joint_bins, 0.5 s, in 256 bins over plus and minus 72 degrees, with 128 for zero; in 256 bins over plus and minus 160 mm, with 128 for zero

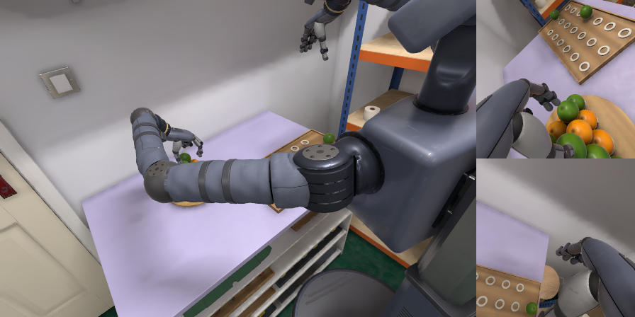R joints 118 27 -76 99 -96 101 -110, 500 -60 453, 0 0 -100, 100 0 0, 96, tips 15 -12 123, 21 106 124, 4 106 125, -13 107 122, -28 104 102. L joints 77 59 -70 61 116 -87 -80, 565 413 165, 0 0 -100, -17 98 0, 60, tips 15 -9 125, 24 -84 125, 7 -84 125, -10 -41 63, -22 -40 56. Torso joints 659. Base. Camera -197 464 706, 75 -23 -62, -38 -92 -11

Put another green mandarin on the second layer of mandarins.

128 128 128 128 128 128 128 255 128 128 128 128 128 128 128 128 128 128 128 128 128 128 128 125 134 125 175 124 151 162 161 128 128 128 128 128 128 128 128 128 128 129 130 128 128 130 129 128 128 128
